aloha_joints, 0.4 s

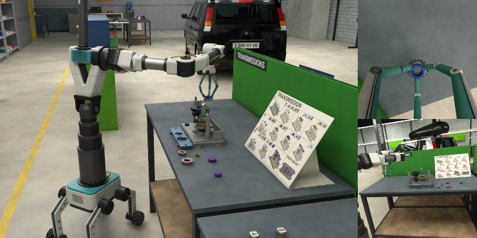R joints 69 82 -56 80 -95 98 101, 485 -571 81, 0 0 -100, 24 97 0, 31, tips 0 -22 198, 19 11 198, -19 11 198. Torso joints 283. Base. Camera -1548 -1428 665, 84 44 -32, 46 -89 0
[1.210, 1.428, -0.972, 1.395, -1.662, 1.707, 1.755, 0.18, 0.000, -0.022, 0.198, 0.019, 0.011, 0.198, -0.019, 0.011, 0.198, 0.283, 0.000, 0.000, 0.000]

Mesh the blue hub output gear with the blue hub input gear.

[1.205, 1.432, -0.974, 1.380, -1.656, 1.698, 1.739, 0.09, 0.000, 0.000, 0.191, -0.009, -0.006, 0.186, 0.009, -0.006, 0.186, 0.284, -0.044, -0.032, -0.109]
